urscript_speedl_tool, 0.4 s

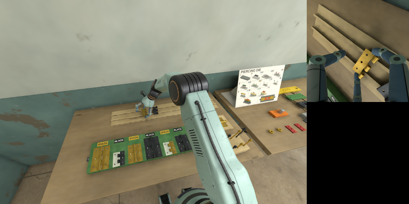R -84 655 536, -45 89 -9, 87 46 18, 77, tips 0 -42 146, 43 22 146, -44 23 146. Base. Head -12 46. Camera 1538, 0 72 70, 100 0 0

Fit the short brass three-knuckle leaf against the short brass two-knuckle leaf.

speedl(in_tool([0.000, -0.011, -0.020, 0.00, 0.00, 0.00]), a=5)
rq_move(153)
set_thumb([0.000, 0.003, 0.000])
set_index([-0.005, -0.002, 0.000])
set_middle([0.005, -0.002, 0.000])
set_base([0.000, 0.000, 0.000])
set_head([0.00, 0.00])
